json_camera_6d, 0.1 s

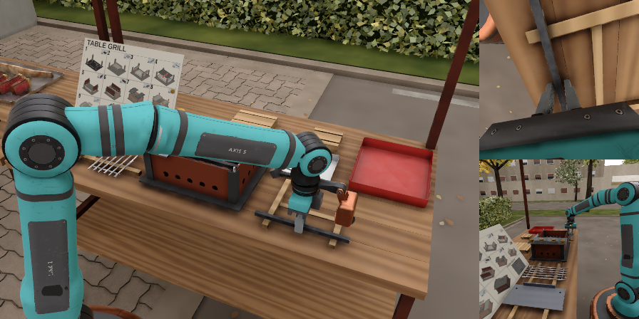R 159 169 1079, 0 81 58, 40 -53 74, 20. Base. Camera 796, 0 -81 -59
{"arm": {"position": [0.159, 0.169, 1.079], "rotation": [-0.914, -0.236, 0.329, 0.405, -0.535, 0.742], "gripper": 0.020}, "base": [0.000, 0.000, 0.000]}

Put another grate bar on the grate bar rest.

{"arm": {"position": [0.159, 0.166, 1.077], "rotation": [-0.914, -0.234, 0.331, 0.406, -0.534, 0.742], "gripper": 0.026}, "base": [0.000, 0.000, 0.000]}
